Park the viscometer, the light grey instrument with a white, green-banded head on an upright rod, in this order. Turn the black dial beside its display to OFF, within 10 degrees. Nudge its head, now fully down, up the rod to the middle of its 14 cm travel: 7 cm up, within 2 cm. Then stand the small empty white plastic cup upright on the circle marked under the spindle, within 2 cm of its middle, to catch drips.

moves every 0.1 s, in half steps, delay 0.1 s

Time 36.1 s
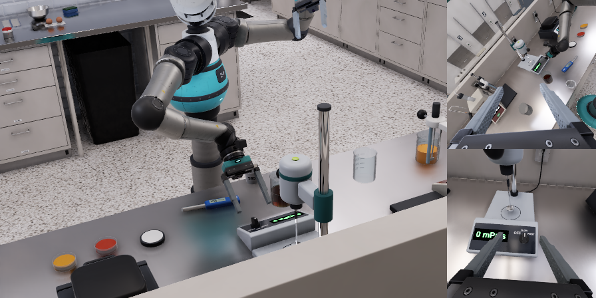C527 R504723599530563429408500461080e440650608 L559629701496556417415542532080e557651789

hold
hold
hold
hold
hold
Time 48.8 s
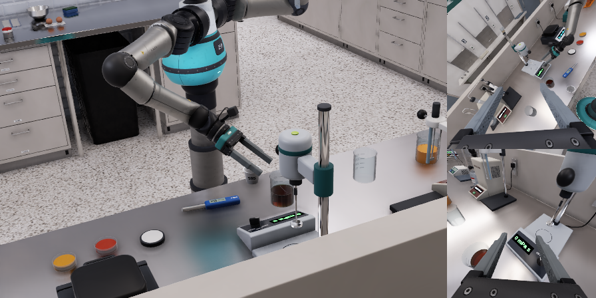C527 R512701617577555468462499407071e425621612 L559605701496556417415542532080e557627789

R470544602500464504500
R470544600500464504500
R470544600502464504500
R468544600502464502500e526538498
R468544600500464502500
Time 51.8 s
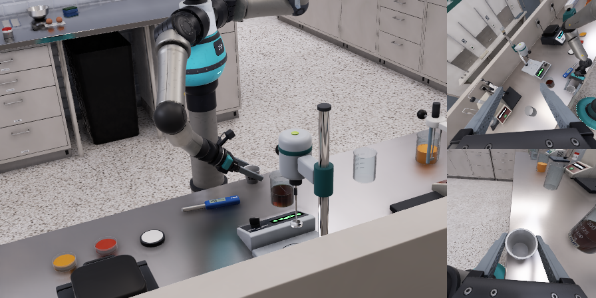C527 R510740679577559525531500405057e453658617 L559605701496556417415542532080e557627788

R500500500500500500497
hold
R500500500500500500497
hold
hold
hold
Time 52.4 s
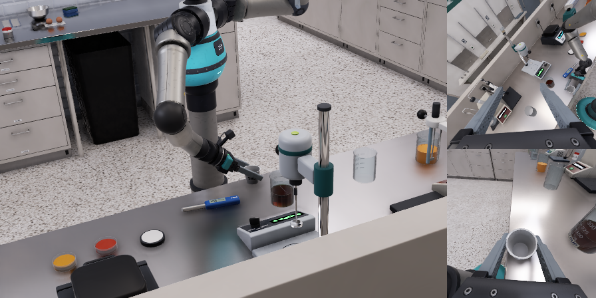C527 R510740679577559525531500405053e453658617 L559605701496556417415542532080e557627788

hold
R498476490500502500500
R496450476500506500500
R492436452500512500500
R488436430500520500500
R488450410500526500500
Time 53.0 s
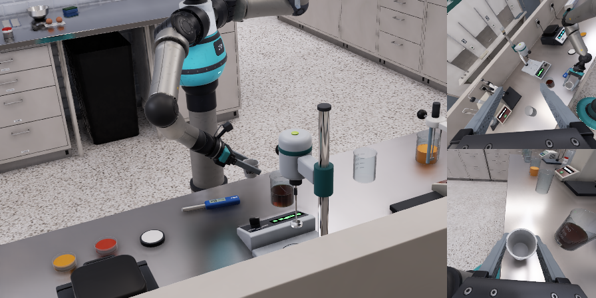C527 R509730672578560519524500403053e448651614 L559605701496556417415542532080e557627788

R488466398502532500500
R486474392502536498500
R486476392500536498500
R488478392500536500500
R492482390500536500500
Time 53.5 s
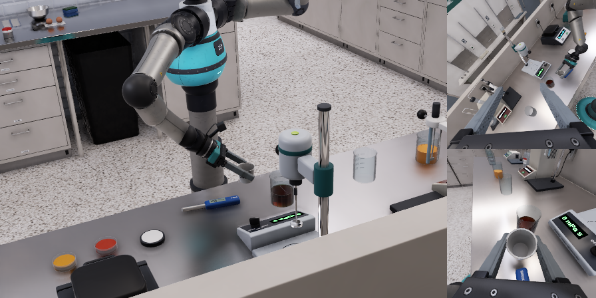C527 R505721644580560495494500400053e436635610 L559605701496556417415542532080e557627788

R498486392500536500500
R502488394500536500500
R506492394500536500500
R510496396500536500500
R514498396500536500500
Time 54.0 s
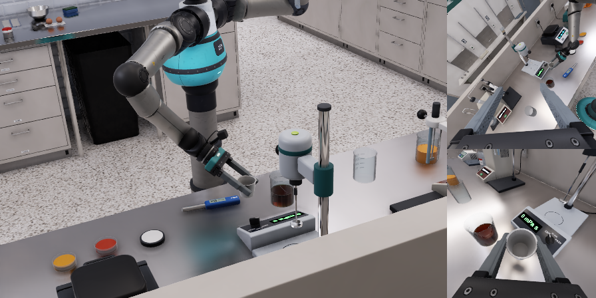C527 R505718613573560467459500409053e431627610 L559605701496556417415542532080e557627788

R514500398500538500500
R514500406500536500500
R512500414500532500500
R508500432500524500500
R506500454500516500500
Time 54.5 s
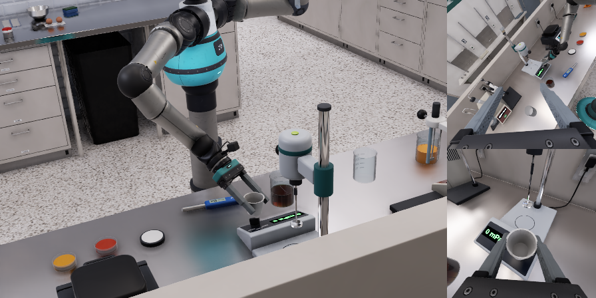C527 R508718590561559448435501424053e434628610 L559605701496556417415542532080e557627788

R504500478
hold
R500500500498502500500
hold
hold
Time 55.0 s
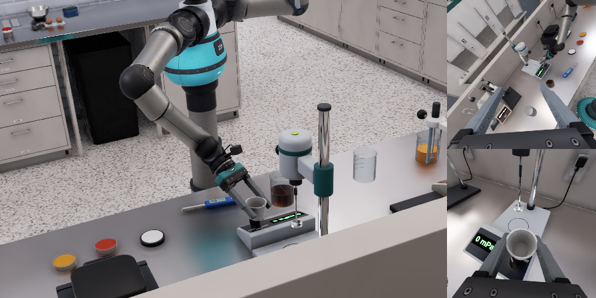C527 R509718586558559444431500428053e435629609 L559605701496556417415542532080e557627788

R508504476
R520510450
R528512436e522508496
R530518436e528512496
R530528444e540522496
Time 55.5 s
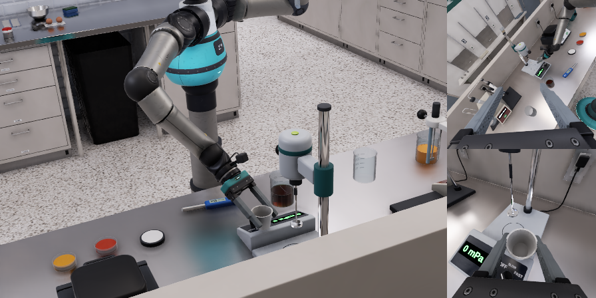C527 R514721574558559444431500428053e440631609 L559605701496556417415542532080e557627789

R528540458e540534500
R534546468e544540504
R536548480502500502500e548542506
R546536492e552536506
R552524498e546530508
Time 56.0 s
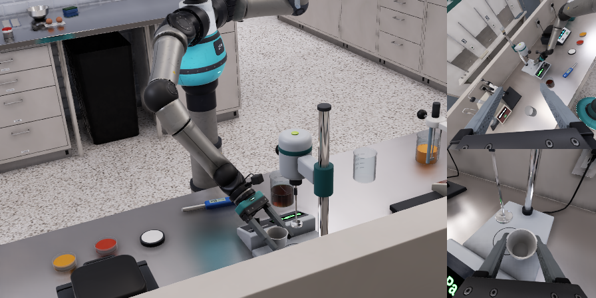C527 R522732566558560445431500427053e449639609 L559605701496556417415542532080e557627789

R550514504e540524508
R542510506
R526512502
R510516502
hold
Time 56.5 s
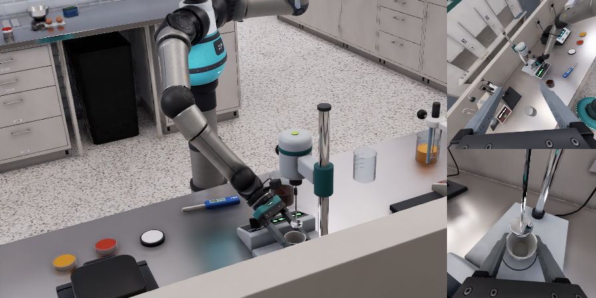C527 R533736566558560445431500427053e459645611 L559605701496556417415542532080e557627789

hold
R500504500
hold
R498504500500500500527
hold
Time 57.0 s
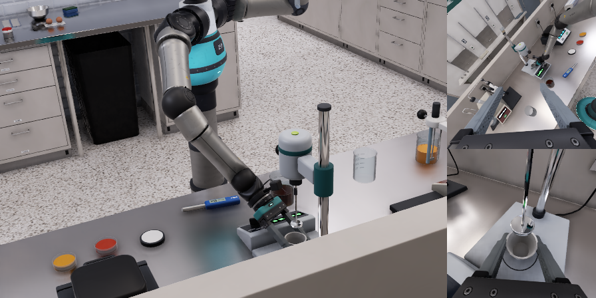C527 R533736567558560445431500427053e460646612 L559605701496556417415542532080e557627789

hold
hold
hold
hold
R498498502
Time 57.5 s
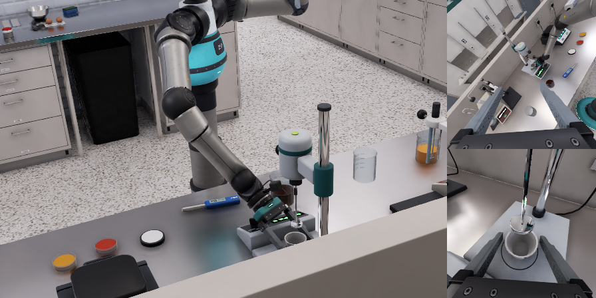C527 R533737567558560445431500427080e460647612 L559605701496556417415542532080e557627789

R484488514
R468476530
R452466544
R442460552
R438452556
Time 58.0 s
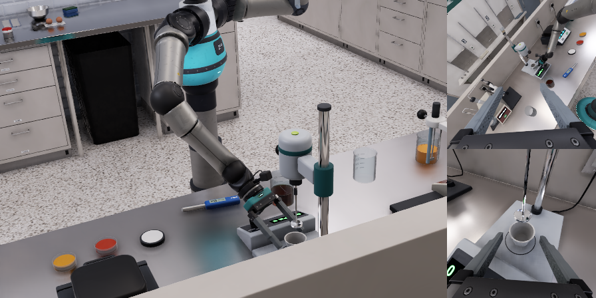C527 R525731574558560445431500428080e453642610 L559605701496556417415542532080e557627789

R442446554
R450444548
R458444542
R468454530
R478468520
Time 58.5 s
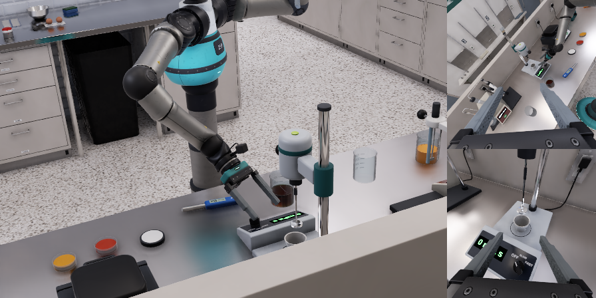C527 R511717587558560444431500428080e437629609 L559605701496556417415542532080e557627789

R490486510
hold
hold
hold
R500500500
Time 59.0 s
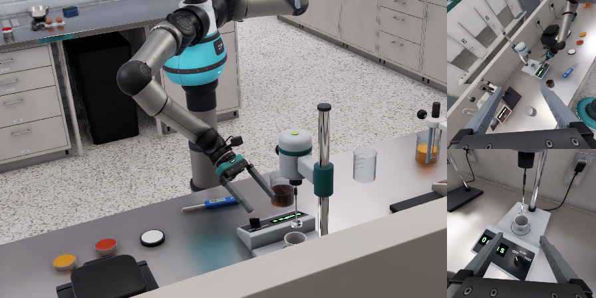C527 R509714589558560445431500428080e434626609 L559605701496556417415542532080e557627789

hold
hold
hold
hold
hold
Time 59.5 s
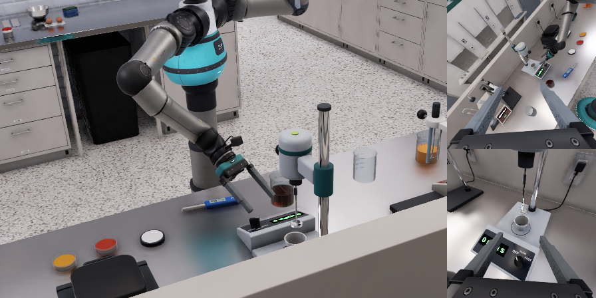C527 R509714589558560445431500428080e434626609 L559605701496556417415542532080e557627789

done
